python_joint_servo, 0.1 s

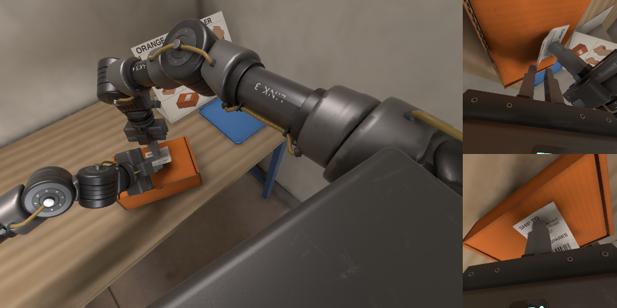R joints 89 -9 -130 46 -62 36 1, 596 -55 94, -17 3 -98, -51 -86 6, 0. L joints 58 22 -81 105 -36 -39 24, 533 -40 129, 45 -60 -66, 75 -15 64, 16. Torso joints 803. Base. Camera 110 -38 688, 49 -30 -82, -53 -85 0
right.servo_j([1.557, -0.152, -2.270, 0.797, -1.083, 0.622, 0.022])
right.gripper.move(0.000)
left.servo_j([1.018, 0.391, -1.416, 1.833, -0.622, -0.685, 0.421])
left.gripper.move(0.016)
torso.move(0.803)
base.move(0.000, 0.000, 0.000)

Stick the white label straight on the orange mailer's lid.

right.servo_j([1.549, -0.158, -2.281, 0.781, -1.081, 0.630, 0.018])
left.servo_j([1.020, 0.391, -1.416, 1.830, -0.624, -0.682, 0.423])
